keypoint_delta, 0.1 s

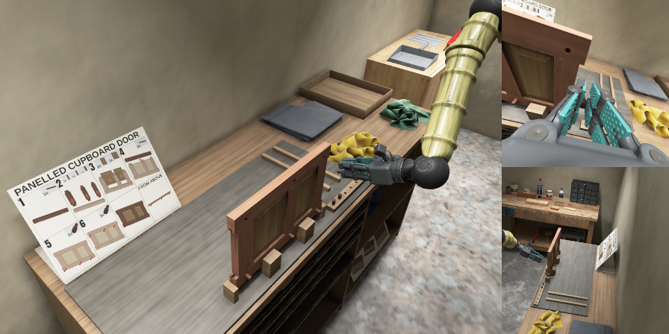R 281 677 872, -68 42 60, 66 0 75, 11. Base. Camera 918, 0 61 79, 100 0 0

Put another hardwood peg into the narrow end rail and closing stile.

R501499477496463517483463501 B500500500
